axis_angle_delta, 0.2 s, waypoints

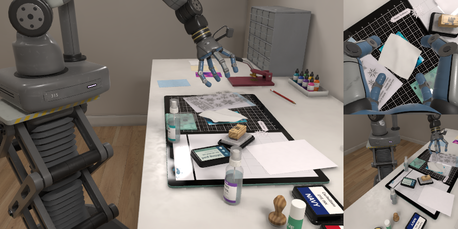R 361 419 144, 53 10 -84, -44 -81 -37, 83, tips 0 -48 123, 48 0 123, 0 48 123, -48 0 123. Camera 889 -380 408, -63 67 -38, 73 68 -1

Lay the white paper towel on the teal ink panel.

done
